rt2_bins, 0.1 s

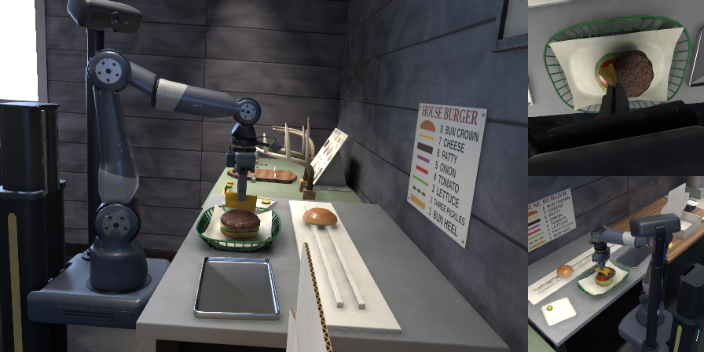R 364 65 109, 0 -1 -100, 20 -98 1, 4. Base. Camera 444 -1068 391, -2 98 -19, 100 3 6

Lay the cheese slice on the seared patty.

0 129 128 126 128 128 128 242 128 128 128
